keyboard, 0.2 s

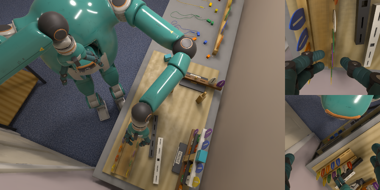R -229 604 337, 0 100 0, 82 0 57, 126, tips 0 -75 146, 12 74 147, -12 74 147. L -34 852 111, -11 94 -32, 95 0 -32, 26, tips 0 22 145, 12 -21 147, -12 -21 147. Base. Camera 985, -1 93 37, 100 1 0

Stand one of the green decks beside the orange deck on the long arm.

L> f18 w1 x8 thumb 0 -4 0 index 0 5 0 middle 0 6 -1
